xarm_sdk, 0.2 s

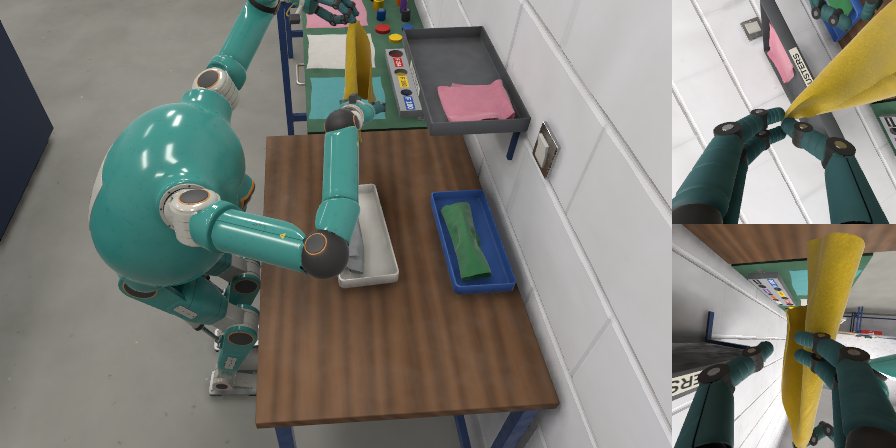R 482 78 268, 31 87 -39, -95 27 -17, 23, tips 0 -21 146, 12 20 146, -12 19 146. L 452 176 449, 89 -34 -31, -11 50 -86, 0, tips 0 6 144, 12 -7 146, -12 -4 145. Base. Camera 344 -1033 1045, 4 68 -74, 100 -6 -1
right.set_servo_cartesian([482.5, 77.9, 268.2, -156.1, 64.9, -83.9])
right.set_gripper_position(153)
right.move_thumb(0.0, -20.5, 145.5)
right.move_index(11.5, 19.6, 146.4)
right.move_middle(-11.5, 19.0, 146.4)
left.set_servo_cartesian([452.5, 176.3, 449.5, -109.6, 24.2, -119.0])
left.set_gripper_position(0)
left.move_thumb(0.0, 5.6, 143.6)
left.move_index(11.5, -7.1, 146.0)
left.move_middle(-11.5, -4.1, 144.8)
base.move(0.0, 0.0, 0.0)

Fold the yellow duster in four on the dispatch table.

right.set_servo_cartesian([487.0, 90.3, 260.7, -156.0, 64.9, -83.8])
right.move_thumb(0.0, -20.7, 145.5)
right.move_index(11.5, 19.9, 146.5)
right.move_middle(-11.5, 18.9, 146.5)
left.set_servo_cartesian([452.7, 176.6, 449.4, -109.6, 24.2, -119.0])
left.move_thumb(0.0, 2.5, 142.5)
left.move_index(11.5, -2.7, 144.4)
left.move_middle(-11.5, -2.2, 144.0)
base.move(-0.1, 0.0, 0.0)
